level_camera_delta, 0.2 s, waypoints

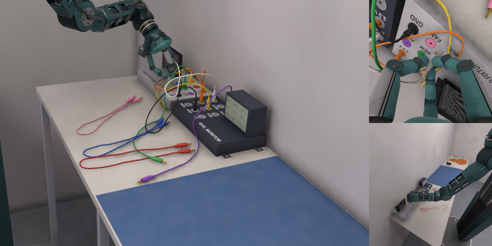R -16 584 1529, 41 91 0, -48 21 85, 7, tips 0 -12 152, 10 6 151, -10 6 152. Base. Camera 677, 3 45 89, 100 -6 0

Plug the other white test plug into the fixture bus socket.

R492506522501500500493t500509495i491494494m512492492
